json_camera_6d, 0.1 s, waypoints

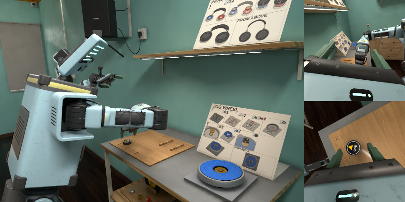R -154 220 1361, -19 73 66, 90 -13 41, 76. L -229 -120 1311, 76 15 -64, -61 51 -60, 110. Base. Camera 538, -5 -98 -19
{"right": {"position": [-0.154, 0.220, 1.361], "rotation": [-0.380, -0.676, 0.631, 0.904, -0.127, 0.407], "gripper": 0.076}, "left": {"position": [-0.229, -0.120, 1.311], "rotation": [-0.234, -0.844, -0.482, -0.610, 0.513, -0.603], "gripper": 0.110}, "base": [0.000, 0.000, 0.000]}

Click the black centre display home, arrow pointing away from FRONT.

{"right": {"position": [-0.167, 0.227, 1.373], "rotation": [-0.412, -0.671, 0.616, 0.885, -0.134, 0.446], "gripper": 0.076}, "left": {"position": [-0.229, -0.120, 1.310], "rotation": [-0.231, -0.845, -0.483, -0.610, 0.512, -0.604], "gripper": 0.110}, "base": [0.000, 0.000, 0.000]}
